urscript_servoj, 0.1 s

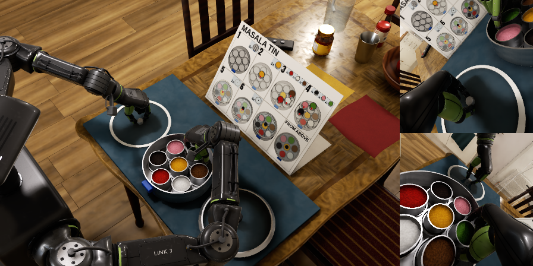R joints 77 29 -72 80 101 -71 -44, 514 -44 49, 1 0 -100, 0 100 0, 40, tips 15 10 124, 15 85 126, 6 44 64, -10 43 57, -22 41 51. L joints 91 61 -98 121 59 -57 50, 466 197 31, 0 0 -100, -94 34 0, 7, tips 15 -30 124, 15 -62 126, 7 -44 74, -10 -40 67, -22 -39 60. Torso joints 255. Base. Camera 38 -652 1158, 38 48 -79, 77 -63 0
servoj([1.3440, 0.5035, -1.2647, 1.4044, 1.7711, -1.2331, -0.7608]) # right
rq_move(150) # right
set_thumb([0.015, 0.010, 0.124]) # right
set_index([0.015, 0.085, 0.126]) # right
set_middle([0.006, 0.044, 0.064]) # right
set_ring([-0.010, 0.043, 0.057]) # right
set_little([-0.022, 0.041, 0.051]) # right
servoj([1.5823, 1.0700, -1.7103, 2.1132, 1.0309, -0.9906, 0.8646]) # left
rq_move(235) # left
set_thumb([0.015, -0.030, 0.124]) # left
set_index([0.015, -0.062, 0.126]) # left
set_middle([0.007, -0.044, 0.074]) # left
set_ring([-0.010, -0.040, 0.067]) # left
set_little([-0.022, -0.039, 0.060]) # left
set_torso([0.255])
set_base([0.000, 0.000, 0.0000])

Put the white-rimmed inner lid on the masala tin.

servoj([1.3466, 0.5036, -1.2635, 1.4048, 1.7722, -1.2355, -0.7592]) # right
rq_move(148) # right
set_thumb([0.015, 0.009, 0.124]) # right
set_index([0.015, 0.084, 0.126]) # right
set_middle([0.006, 0.044, 0.071]) # right
set_ring([-0.010, 0.041, 0.060]) # right
set_little([-0.021, 0.040, 0.056]) # right
servoj([1.5843, 1.0699, -1.7091, 2.1136, 1.0335, -0.9925, 0.8637]) # left
rq_move(255) # left
set_thumb([0.015, -0.036, 0.123]) # left
set_index([0.016, -0.056, 0.124]) # left
set_middle([0.007, -0.044, 0.072]) # left
set_ring([-0.010, -0.040, 0.065]) # left
set_little([-0.021, -0.040, 0.059]) # left
